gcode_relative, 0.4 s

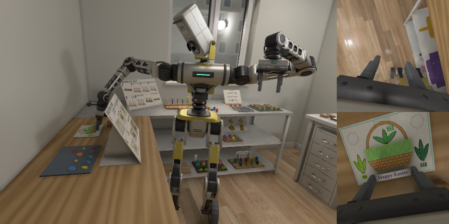R 96 -662 34, 8 -20 -98, -94 -33 0, 83. L 346 269 384, 34 -6 -94, -17 -98 0, 60. Base. Camera 1162 -45 495, -95 -13 -29, -15 99 4

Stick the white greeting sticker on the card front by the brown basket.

T1 G91 G1 X0.0 Y0.0 Z-11.9 A0.0 B0.0 C0.0 S78.2
